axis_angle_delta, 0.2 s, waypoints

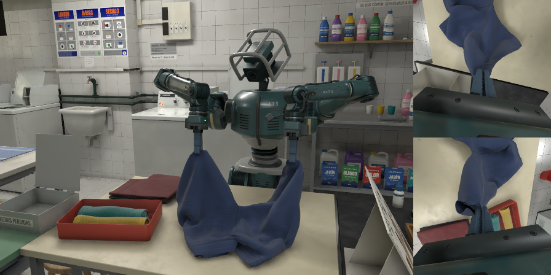R 520 -149 1076, 19 1 -98, 98 8 19, 4. L 515 182 1067, 20 0 -98, -98 8 -20, 3. Base. Camera 1692 272 1397, -93 -31 -22, -31 95 -2

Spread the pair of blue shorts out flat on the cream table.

right position: 0.0 0.0 0.0; gripper: 0.2
left position: 0.0 0.0 0.0; rotation: 0.17 -0.51 0.84 0.1; gripper: 0.0
base: 0.0 0.0 0.0
